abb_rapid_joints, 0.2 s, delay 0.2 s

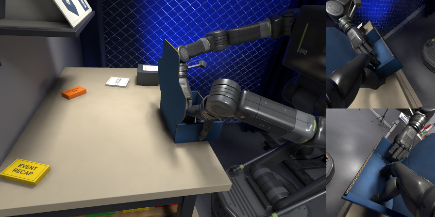R joints 72 18 -76 61 101 -64 -57, 545 -15 817, -2 1 -100, 1 100 1, 80, tips 16 -2 125, 21 91 126, 5 94 125, -12 95 121, -27 96 106. L joints 53 26 -38 72 80 -85 -62, 533 139 828, 0 -3 -100, -3 100 -3, 30, tips 15 -32 123, 21 -76 125, 4 -78 124, -13 -75 122, -27 -76 109. Torso joints 269. Base. Camera 780 648 1234, -19 -84 -50, -98 18 8
T_ROB_R: MoveAbsJ [72.2,18.1,-75.9,61.0,100.7,-63.8,-56.6], vmax, fine, tool0;
T_ROB_R: g_MoveTo 79.5;
T_ROB_R: Set_thumb [15.7,-2.3,124.8];
T_ROB_R: Set_index [20.8,90.8,125.9];
T_ROB_R: Set_middle [4.5,93.7,124.7];
T_ROB_R: Set_ring [-12.4,95.2,121.3];
T_ROB_R: Set_little [-27.4,96.4,106.4];
T_ROB_L: MoveAbsJ [53.3,26.0,-38.1,72.1,79.7,-85.1,-61.7], vmax, fine, tool0;
T_ROB_L: g_MoveTo 29.7;
T_ROB_L: Set_thumb [15.4,-31.9,122.9];
T_ROB_L: Set_index [20.7,-75.7,124.8];
T_ROB_L: Set_middle [4.4,-77.6,124.3];
T_ROB_L: Set_ring [-12.7,-74.7,121.9];
T_ROB_L: Set_little [-27.0,-75.8,108.9];
Set_torso [268.8];
Set_base [0.0,0.0,0.0];

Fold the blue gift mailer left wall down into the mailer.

T_ROB_R: MoveAbsJ [71.0,17.8,-76.0,59.7,101.0,-63.6,-57.9], vmax, fine, tool0;
T_ROB_R: g_MoveTo 64.2;
T_ROB_R: Set_thumb [15.7,6.7,125.9];
T_ROB_R: Set_index [20.8,89.8,125.9];
T_ROB_R: Set_middle [4.5,92.8,125.5];
T_ROB_R: Set_ring [-12.3,95.1,121.3];
T_ROB_R: Set_little [-27.5,96.5,106.5];
T_ROB_L: MoveAbsJ [51.4,26.7,-35.0,71.1,83.9,-84.3,-65.3], vmax, fine, tool0;
T_ROB_L: g_MoveTo 12.2;
T_ROB_L: Set_thumb [16.3,-38.0,121.9];
T_ROB_L: Set_index [20.7,-70.7,124.2];
T_ROB_L: Set_middle [4.4,-76.0,124.7];
T_ROB_L: Set_ring [-12.7,-73.0,120.9];
T_ROB_L: Set_little [-27.0,-74.8,108.9];
Set_base [0.0,0.1,0.0];
